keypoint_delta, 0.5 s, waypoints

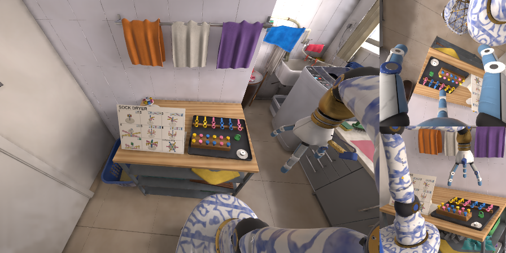R 346 407 252, 0 100 0, -99 0 17, 142, tips 0 -82 147, 71 41 147, -71 41 147. Base. Camera 797, 0 74 67, 100 0 0

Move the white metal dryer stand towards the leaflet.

R498500501501500500501500500 B531565506
